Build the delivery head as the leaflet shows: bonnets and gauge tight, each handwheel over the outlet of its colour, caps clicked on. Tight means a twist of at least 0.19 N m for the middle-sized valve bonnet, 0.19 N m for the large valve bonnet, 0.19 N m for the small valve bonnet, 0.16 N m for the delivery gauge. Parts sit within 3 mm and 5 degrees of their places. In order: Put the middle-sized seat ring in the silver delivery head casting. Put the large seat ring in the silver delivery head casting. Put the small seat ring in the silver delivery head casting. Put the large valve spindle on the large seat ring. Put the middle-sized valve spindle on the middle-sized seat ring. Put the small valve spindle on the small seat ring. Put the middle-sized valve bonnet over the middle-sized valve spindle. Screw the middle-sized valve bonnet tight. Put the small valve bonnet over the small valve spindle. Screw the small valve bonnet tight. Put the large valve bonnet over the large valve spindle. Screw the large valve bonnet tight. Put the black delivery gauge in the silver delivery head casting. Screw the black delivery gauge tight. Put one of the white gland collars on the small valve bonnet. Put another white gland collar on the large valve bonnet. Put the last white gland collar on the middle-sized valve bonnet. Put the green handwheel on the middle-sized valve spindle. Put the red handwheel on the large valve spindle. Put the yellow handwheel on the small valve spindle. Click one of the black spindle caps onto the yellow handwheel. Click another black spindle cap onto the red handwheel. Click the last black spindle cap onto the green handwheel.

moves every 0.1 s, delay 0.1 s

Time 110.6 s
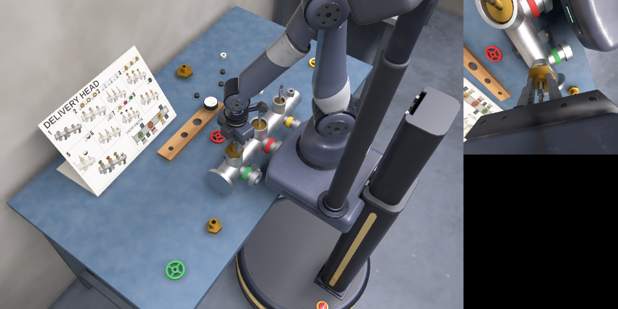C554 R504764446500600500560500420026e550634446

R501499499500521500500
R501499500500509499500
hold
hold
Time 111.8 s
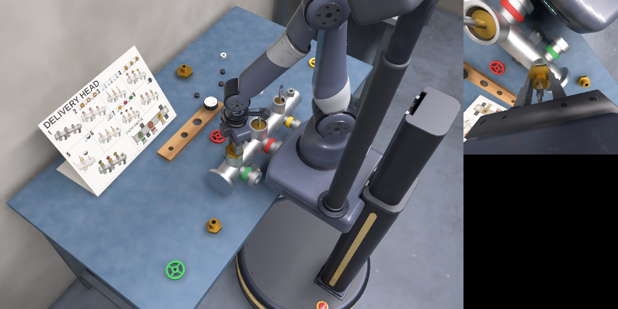C554 R505764446500600500546500411035e551634446

R500500501500453500500
R500500501500449500500
R501499500500448500500
R501499500500447500500
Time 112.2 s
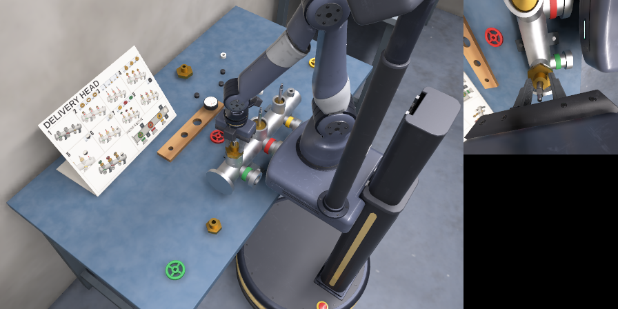C554 R504764446500600500592500461035e551634446

R501500501500447499500
R500500501500447499500
R500500500500447500500
R501500500499446500500
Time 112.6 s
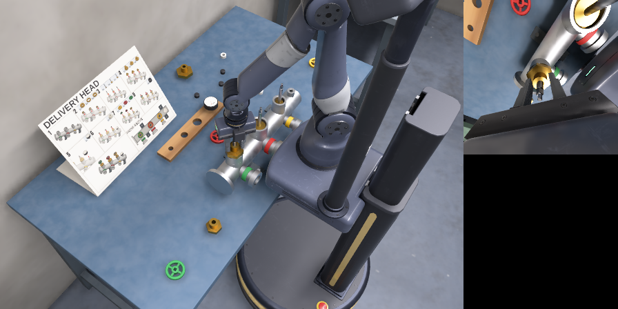C554 R504764446500600500592500539035e550634446

R501499501499448500500
R501499501500447500500
R501500500500446500500
R500500500500447500500
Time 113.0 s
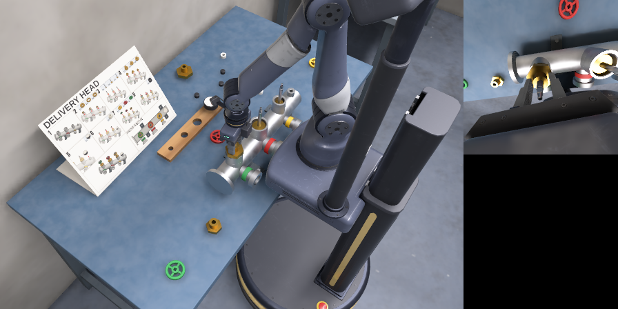C554 R505764446500600500527500596035e551634446

R500500501500450500500
R501499501500460500500
R501499501500472500500
R501500500500485500500
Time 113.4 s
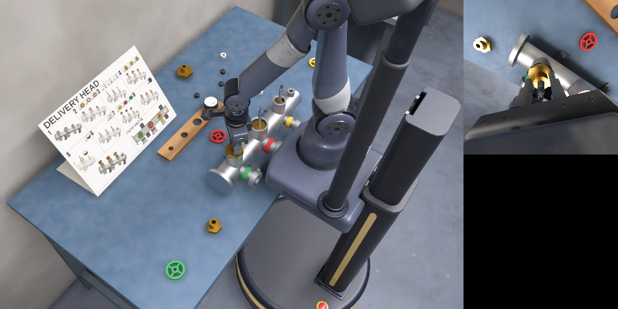C554 R505764446500600500471500596035e551634446

hold
hold
R500499501500500500465
hold
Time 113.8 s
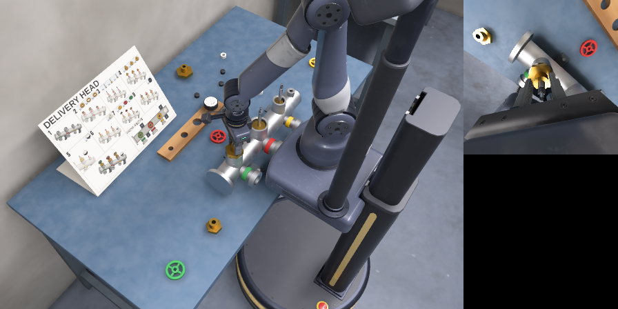C554 R505764446500600500463500593035e551634446

hold
R501500500
R501500500500502500500
R501500500500509500500
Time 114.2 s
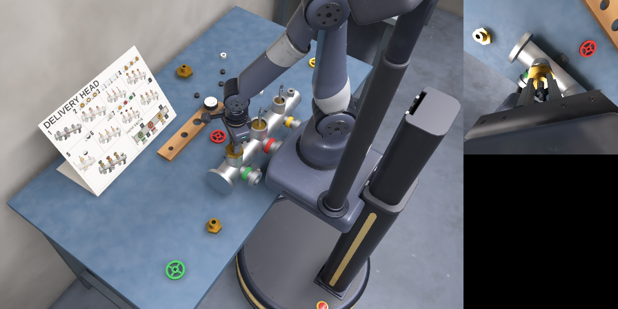C554 R504764446500600500464500593026e551634446

R501500500500519500500
R501500500500534500500
R501500500500546500500
R501500500500552500500
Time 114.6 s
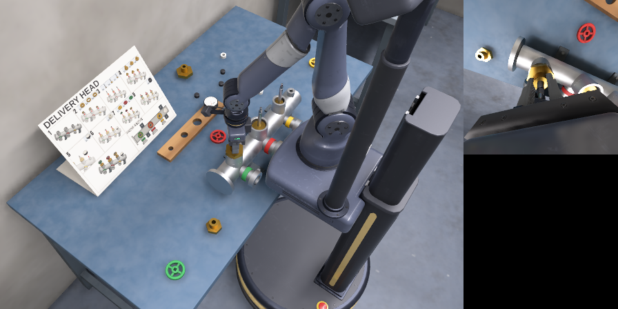C554 R504764446500600500500500600026e550634446

R501500500500554500500
R501500500500553500500
R501500500500553500500
R501500500500553500500
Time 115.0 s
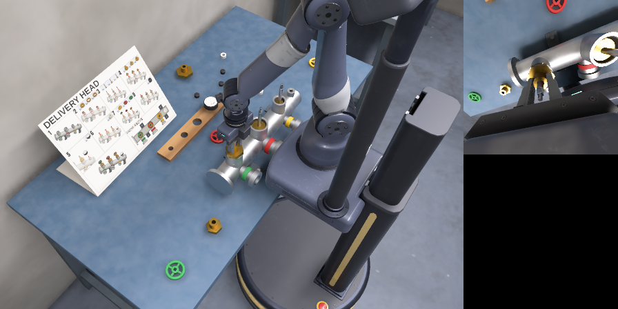C554 R504764446500600500578500562026e550634446

R501500500500553500500
R501500500501553500500
R501500500501554500500
R502500500501553500500
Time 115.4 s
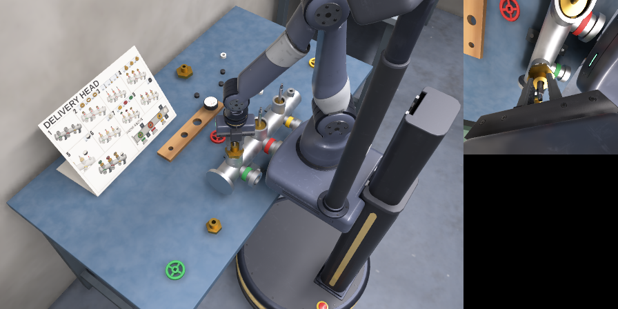C554 R504764446500600500600500497026e550634446

R502500500500550500500
R502500500500537500500
R502500500500523500500
hold
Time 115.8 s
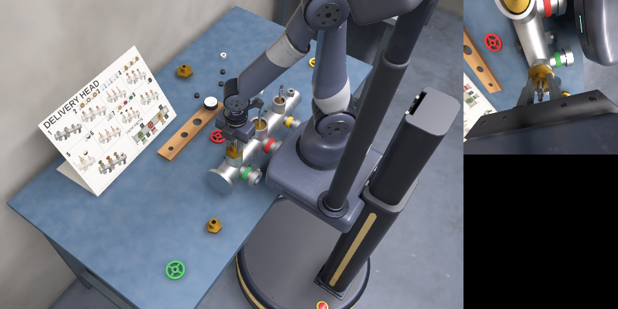C554 R504764446500600500580500440027e550634446

R502500500500504500500
hold
hold
R501500500500500500500
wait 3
R501500500500500500515
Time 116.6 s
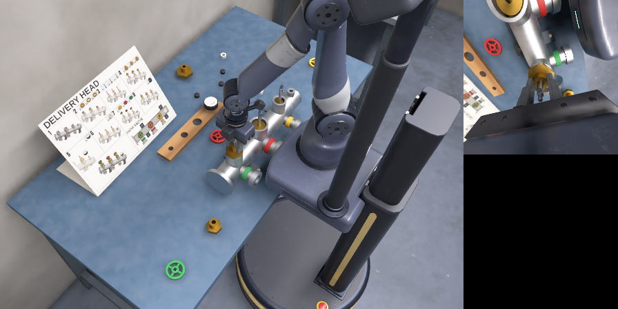C554 R504764446500600500577500436027e550634446

R501500500500500500513
hold
R500499501
R500498501
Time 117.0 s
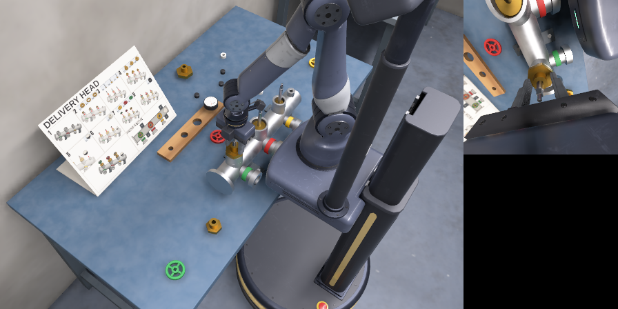C554 R504764446500600500577500436040e550634446

R501488501500501500500
R502477501
R501465500500501500500
R500459499500500500500
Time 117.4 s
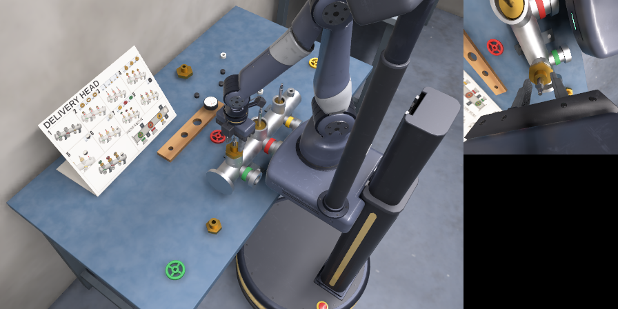C554 R505759446500600500576500435040e556633446

R496471487500493500500
R491489472500485499500
R488508463500479499500
R487520461500475500500
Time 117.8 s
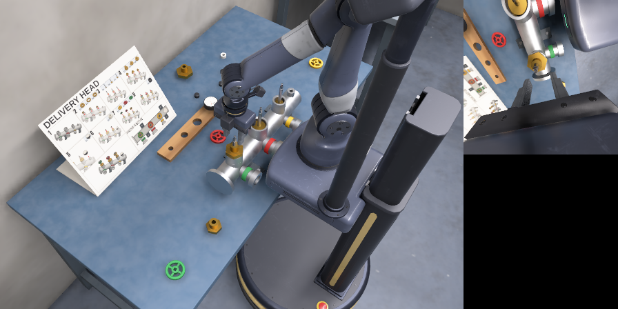C554 R503747439500600500582500443040e565632446

R488527461499472500500
R488529462499471500500
R488530463499470500500
R488531463499470500500
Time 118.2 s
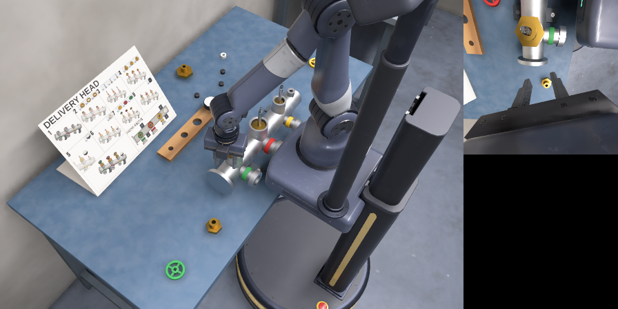C554 R497757423500600501598500480040e550635439

R489532464499471500500
R490532466499473500500
R491532470499477501500
R492530476499481501500
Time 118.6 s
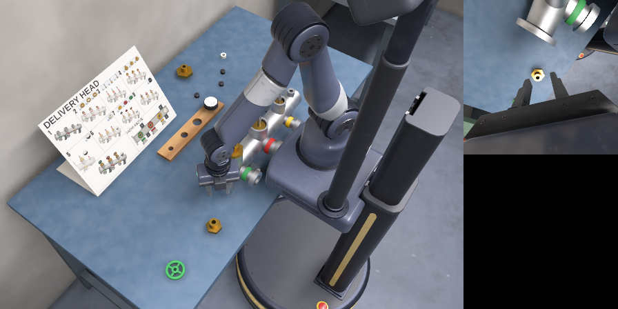C554 R492771406501600501597499523040e534642427

R495527483499486500500
R497523489499492500500
R499518495
R500513499500499500500
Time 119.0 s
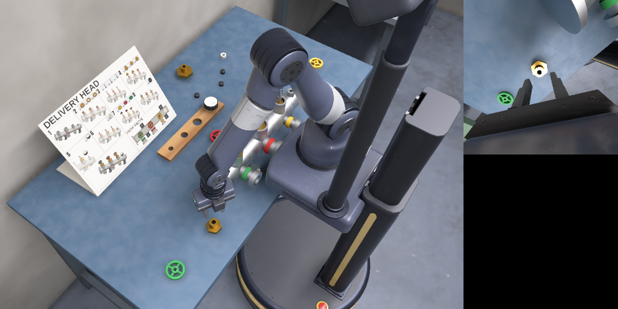C554 R490783398500600500590500543040e525650419

R500507500
hold
hold
hold
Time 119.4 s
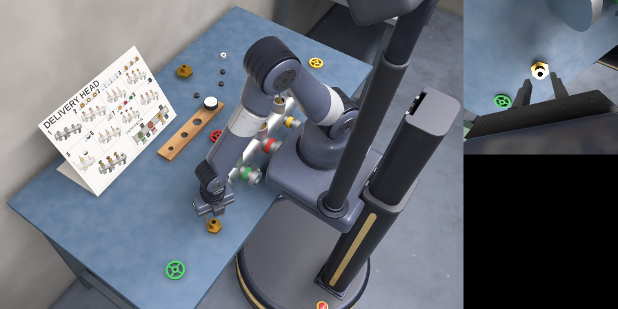C554 R489787398500600500590500544040e522653417

R501510500
R500520499
R500523499
R501521500
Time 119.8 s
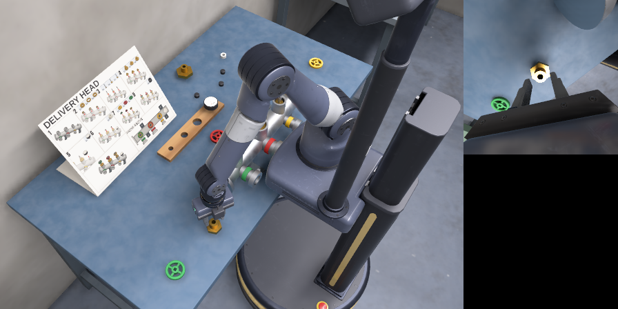C554 R489792397500600500590500544040e520656415

R501517501
R501511501500500501460
R501505501
hold
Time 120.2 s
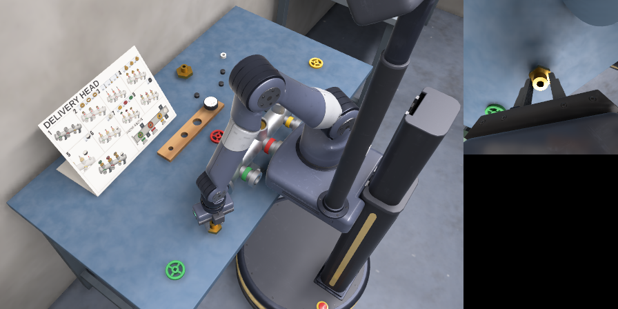C554 R489799397500600500590500543027e515661412

R501500501
R501498501
R501487501500497500500
R500472502500494500500
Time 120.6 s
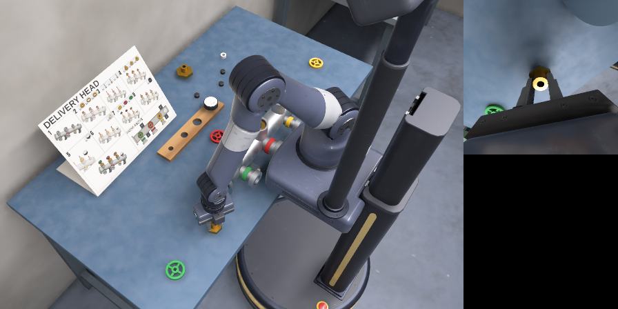C554 R489799397500600500590500544027e515661412

R500458505499489500500
R499450510500483500500
R499448516500479500500
R499453523500478500500
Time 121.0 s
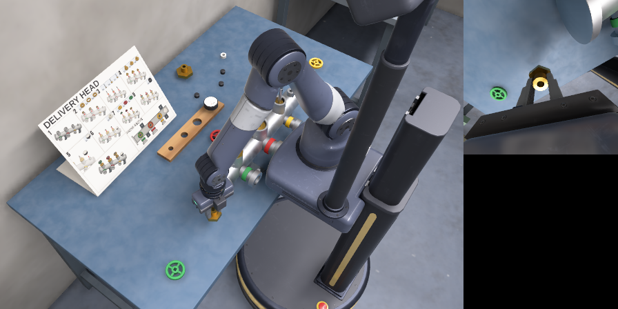C554 R489780400499600500579500561027e525650419

R497457531500475500500
R497463538500474499500
R497468545500472499500
R497475548501472500500
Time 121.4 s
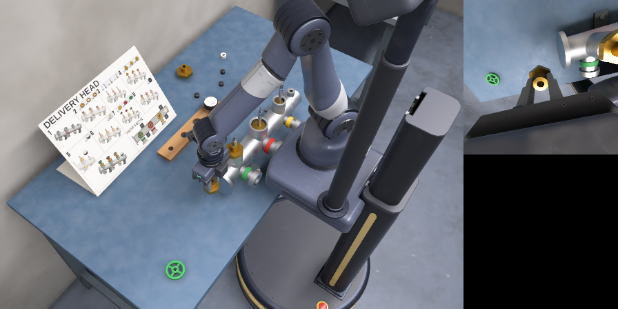C554 R488761417500600499546501589027e540638435

R496481550501471500500
R496485551500470500500
R498486553500469500500
R501486553501468500500
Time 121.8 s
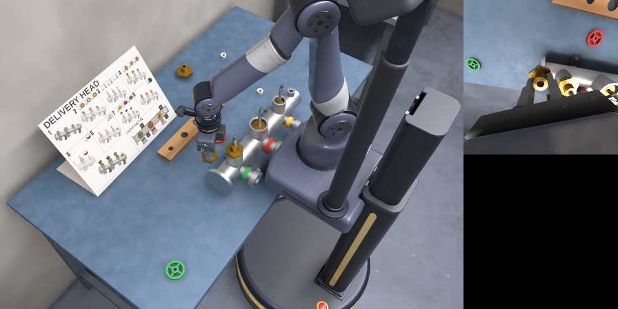C554 R486755436500600499508501600027e544636442

R506485552501468500500
R511485550500469500500
R518485549500469500500
R523485547501468501500
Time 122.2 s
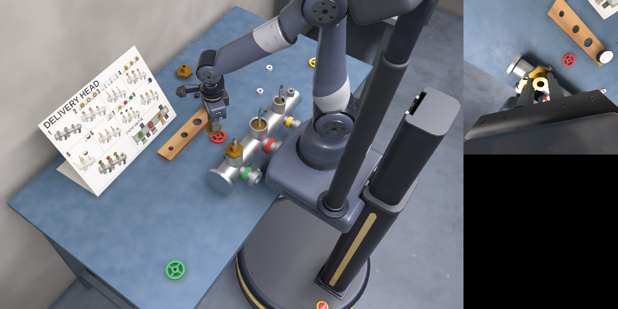C554 R489748458500600499461501592027e551634449

R530485543501468500500
R534485539501469500500
R540485536500470500500
R543486532500471500500
